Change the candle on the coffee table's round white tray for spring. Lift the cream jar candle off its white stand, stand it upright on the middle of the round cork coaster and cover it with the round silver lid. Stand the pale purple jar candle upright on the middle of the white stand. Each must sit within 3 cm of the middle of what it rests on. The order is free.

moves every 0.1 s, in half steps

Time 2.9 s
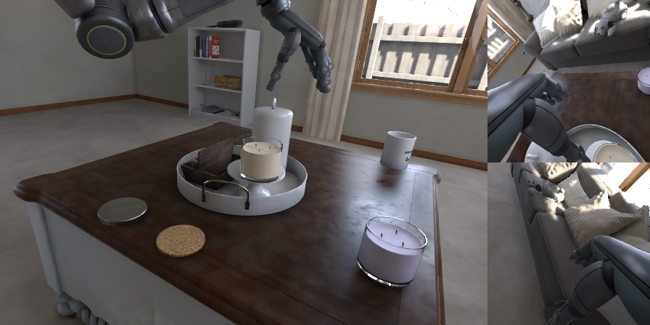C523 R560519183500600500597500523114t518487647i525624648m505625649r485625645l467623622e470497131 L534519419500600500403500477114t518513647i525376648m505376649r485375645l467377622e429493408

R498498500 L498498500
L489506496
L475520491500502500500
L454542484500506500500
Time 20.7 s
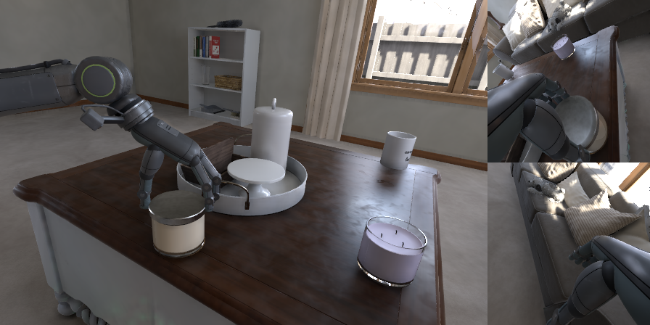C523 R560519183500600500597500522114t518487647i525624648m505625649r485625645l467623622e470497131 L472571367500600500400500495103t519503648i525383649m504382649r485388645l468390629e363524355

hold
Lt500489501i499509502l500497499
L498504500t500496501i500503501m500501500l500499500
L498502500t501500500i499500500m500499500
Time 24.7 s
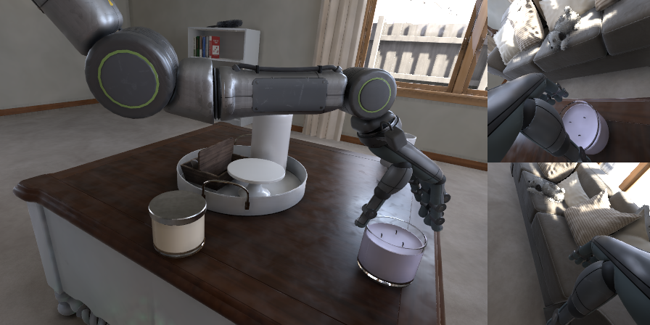C523 R560519183500600500597500522114t518487647i525624648m505625649r485625645l467623622e470497131 L574570356499600500400499495114t518513647i525375648m504375649r485375645l467377622e464510349

L498560502
L498546500
L498534502
L498518500
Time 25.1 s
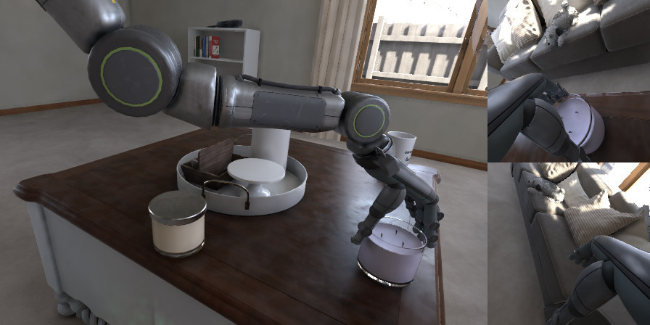C523 R560519183500600500597500523114t518487647i525624648m505625649r485625645l467623622e470497131 L574578356499600500400499495114t518513647i525375648m504375649r485375645l467377622e465509348

hold
L498500500
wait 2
Lt500497501i500504501m500504500r500503500l500502501
Lt500493501i500507501m500507500r500507500l500505503
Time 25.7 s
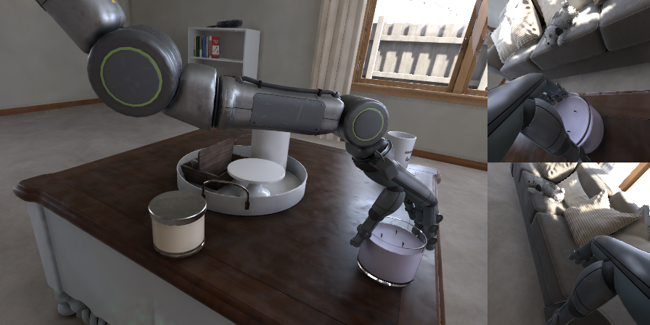C523 R560519183500600500597500523114t518487647i525624648m505625649r485625645l467623622e470497131 L574579356500600500400500495114t518513647i525375648m504375649r485375645l467377622e465509348

Lt500490501i500509501m500510500r500510500l500507504
Lt499500500i500510500m500510500r500510500l500507503
Li500510500m500510500r500510500l500508503
Lt500504500i500497500m500510500r500510500l500505502
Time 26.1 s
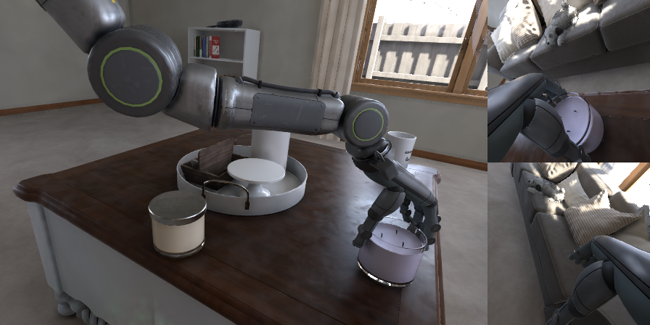C523 R560519183500600500597500522114t518487647i525624648m505625649r485625645l467623622e470497131 L574579356500600500400500495104t518510648i525388649m504388649r485389645l468391629e465509348

Lt501490502i500502501m501500500r500503500l500499500
Lt501471504i500510501m501502500
Lt501457502i500521501m501508500
Lt501458500i499524500m500513499
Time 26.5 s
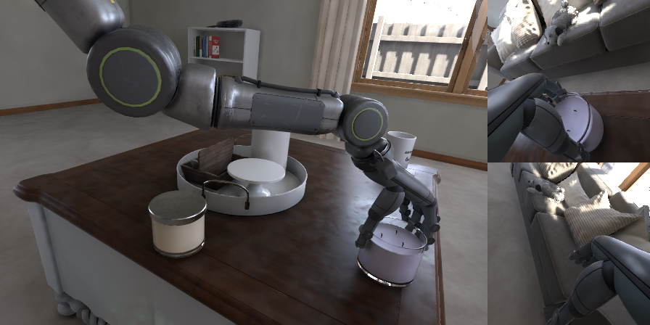C523 R560519183500600500597500523114t518487647i525624648m505625649r485625645l467623622e470497131 L574579356500600500400500495095t518500650i525387649m505387649r485392645l468390629e465509348

Lt501464500i499525501m500514499
L500494502i499526501m500515499
L500484502
L500468502
L502438502
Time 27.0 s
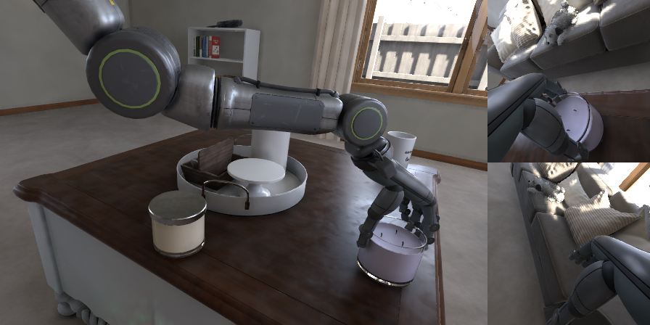C523 R560519183500600500597500522114t518487647i525624648m505625649r485625645l467623622e470497131 L574578356499600500400499495094t518498650i526387649m504387649r485392645l468390629e464510348

L500404502
L492378509
L482368519
L467374538
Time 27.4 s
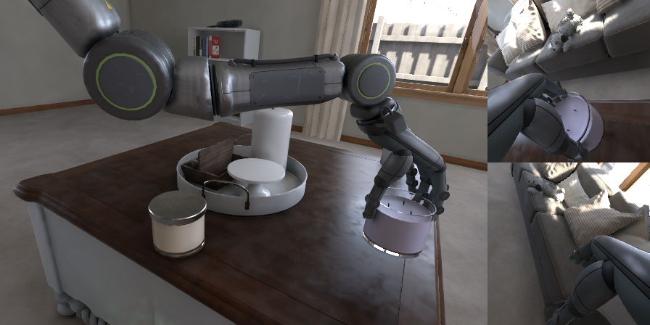C523 R560519183500600500597500523114t518487647i525624648m505625649r485625645l467623622e470497131 L573560357500600501400500494094t518498650i526387649m504387649r485392645l468390629e462511350

L451388557
L435410574
L424430586
L416454595
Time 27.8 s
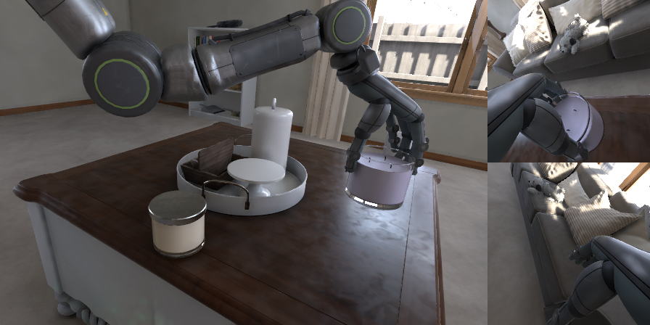C523 R560519183500600500597500523114t518487647i525624648m505625649r485625645l467623622e470497131 L563544369500600501400500494094t518498650i526387649m505387649r485392645l468390629e455512362

L414470598
L411482602
L409488601
L409490601
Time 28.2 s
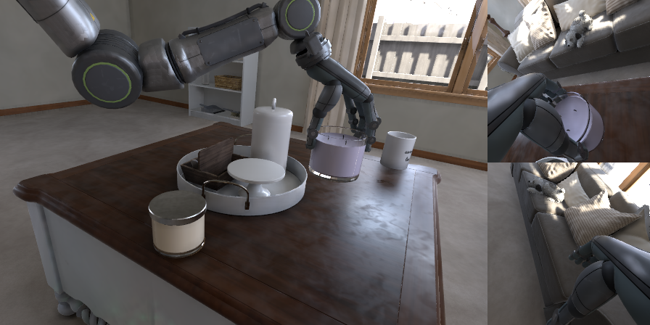C523 R560519183500600500597500522114t518487647i525624648m505625649r485625645l467623622e469497131 L548541386500600501400500495094t518498650i526387649m505387649r485392645l468390629e441512378

L409490599
L411490600
L411492600
L411496600
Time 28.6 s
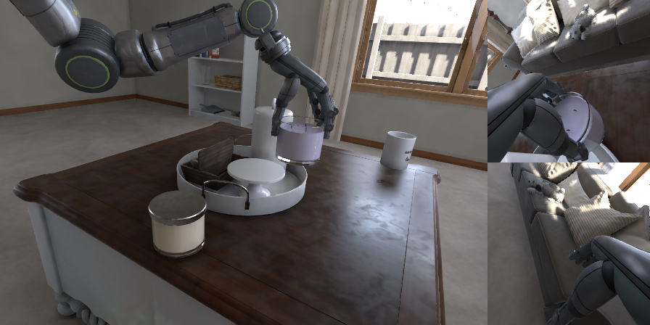C523 R560519183500600500597500523114t518487647i525624648m505625649r485625645l467623622e470497131 L532541403500600500400500495094t518498650i526387649m505387649r485392645l468390629e425508394

L411500600
L417510591
L428522581
L447532558
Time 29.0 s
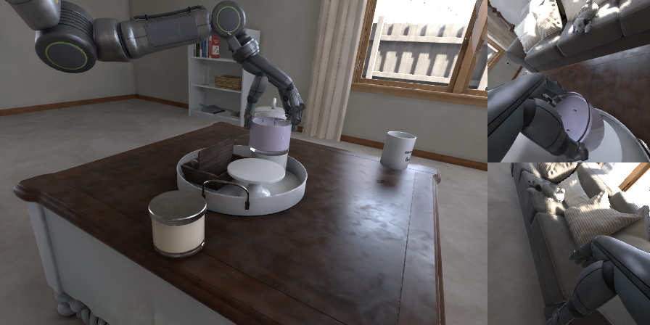C523 R560519183500600500597500523114t518487647i525624648m505625649r485625645l467623622e470497131 L518543419500600500400500495094t518498650i526387649m504387649r485392645l468390629e409501406

L468538534500500500500
L485532511
L496516501
Lt501467500i498526501m501515499
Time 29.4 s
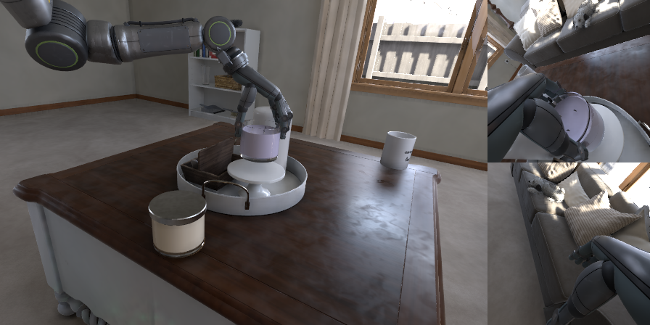C523 R560519183500600500597500522114t518487647i525624648m505625649r485625645l467623622e470497131 L514550424500600500400500495094t518498650i526387649m504387649r485392645l468390629e406501406

hold
hold
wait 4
L497506497
L495520497
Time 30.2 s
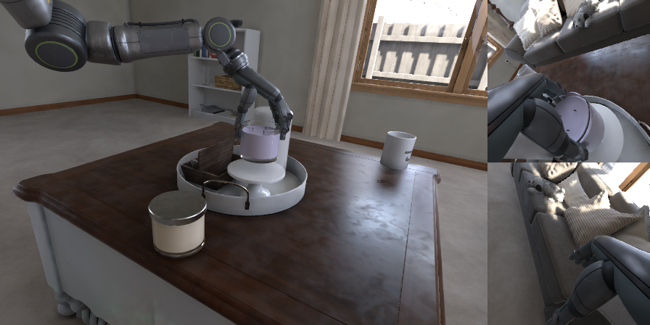C523 R560519183500600500597500523114t518487647i525624648m505625649r485625645l467623622e470497131 L514550424500600500400500495094t518498650i525387649m505387649r485392645l468390629e406501406

L495532497
L496530499
L498522500
L498514500
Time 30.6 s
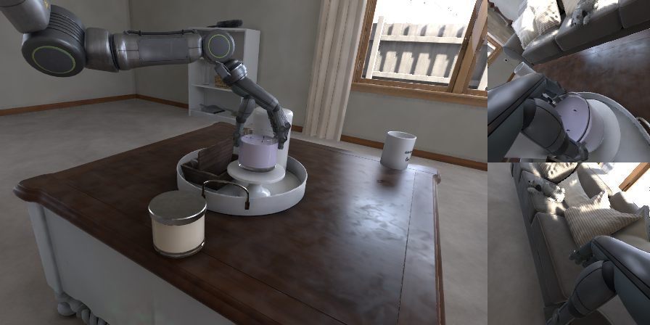C523 R560519183500600500597500522114t518487647i525624648m505625649r485625645l467623622e470497131 L513557424500600500400500495094t518498650i525387649m505388649r485392645l468390629e406504403

L498504498
L498498500
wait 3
L498498500t500476501i499520501m501511500
L498500500t500492501i500507501m500504500
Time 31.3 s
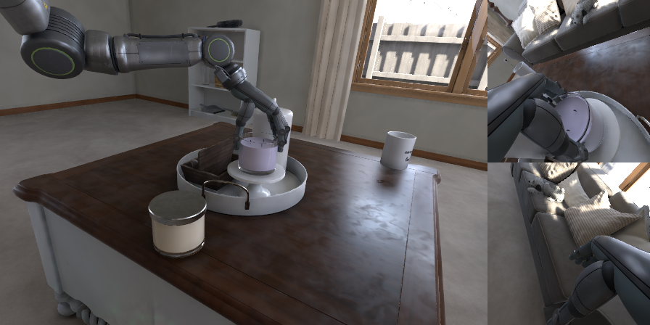C523 R560519183500600500597500523114t518487647i525624648m505625649r485625645l467623622e470497131 L513558424500600500400500495094t518499649i525387649m505387649r485392645l468390629e406504402

L498498500t500500501i500499500m500499500
Lt500500501r500499500l500499500
L498496500i500499500m500499500r500498500l500498499
L498492498t501496501r500498500
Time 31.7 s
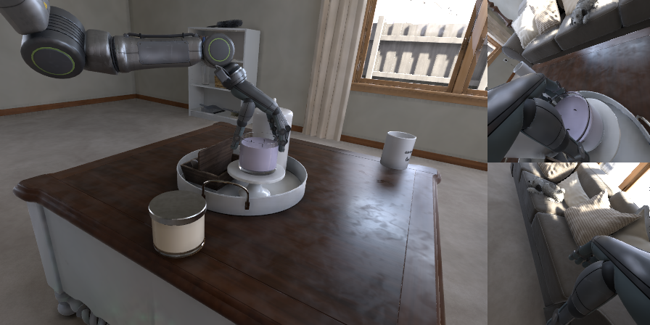C523 R560519183500600500597500522114t518487647i525624648m505625649r485625645l467623622e470497131 L513558424500600500400500495104t518505649i526383649m504384649r485391645l468390629e406504402

L498476500t501498501i500500501m500498500r500496500l500496498
L497456497t500503499i499496500m500492500r500491500l499492497
L488426491t500506498i499495500m500489500r500487500l499492497
L474406480t500508498m500493500r500489500l499492496
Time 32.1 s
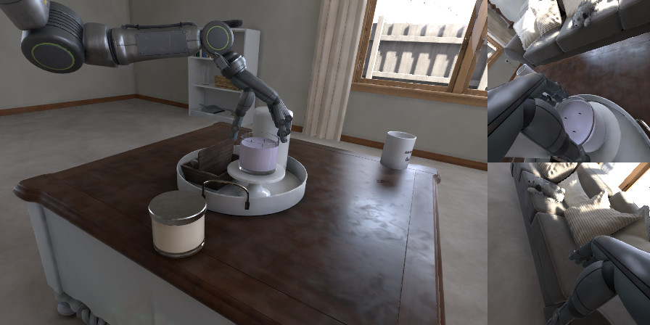C523 R560519183500600500597500523114t518487647i525624648m505625649r485625645l467623622e470497131 L512550423500600500400500495114t518508648i525377649m504375649r485379645l467384626e405502405

L453400463i500498500m500499500l499491495
L436406447
L425424439t500501500l500497499
L425440439
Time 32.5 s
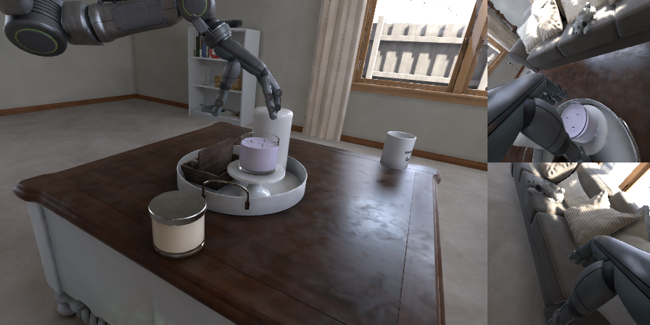C523 R560519183500600500597500523114t518487647i525624648m505625649r485625645l467623622e470497131 L502534414500600501400500495114t518513647i525378649m504375649r485375645l467377622e394495412

L435458449
L451470461l500499500
L470484477
hold
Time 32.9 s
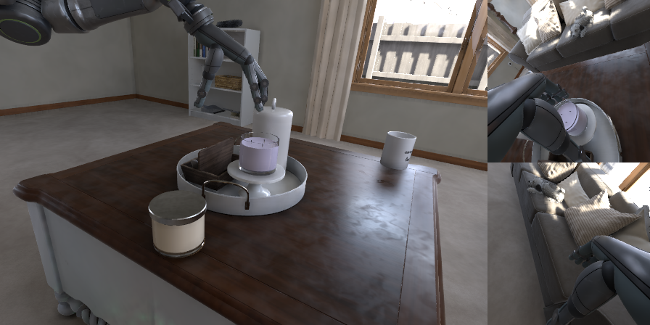C523 R560519183500600500597500522114t518487647i525624648m505625649r485625645l467623622e470497131 L494530408500600501400500495114t518513647i525378649m504375649r485375645l467378623e385490414

L495498497
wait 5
L498500502
hold
hold
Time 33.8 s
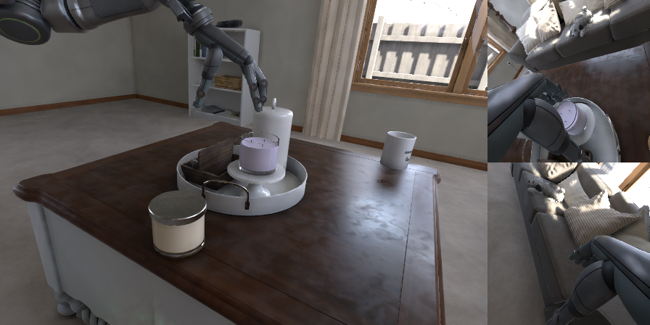C523 R560519183500600500597500523114t518487647i525624648m505625649r485625645l467623622e470497131 L494530408500600500400500495114t518513647i525378649m504375649r485375645l467378623e384490415

hold
hold
hold
hold
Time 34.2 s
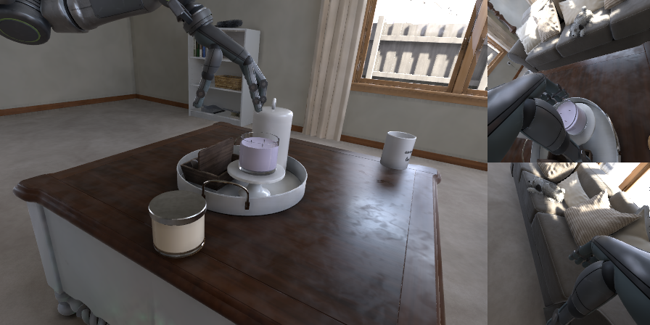C523 R560519183500600500597500522114t518487647i525624648m505625649r485625645l467623622e470497131 L494530408500600500400500495114t518513647i525378649m504375649r485375645l467378623e384490415

hold
hold
hold
hold
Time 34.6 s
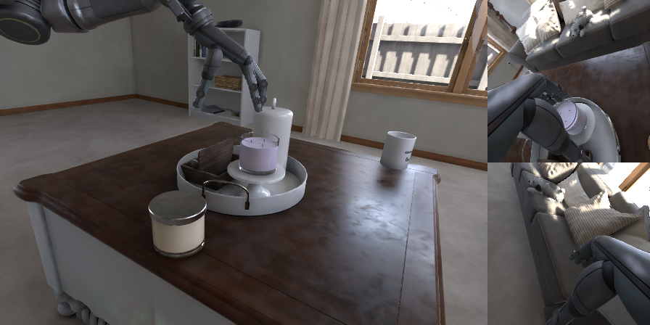C523 R560519183500600500597500522114t518487647i525624648m505625649r485625645l467623622e470497131 L494530408500600500400500495114t518513647i525378649m504375649r485375645l467378623e384490415

done
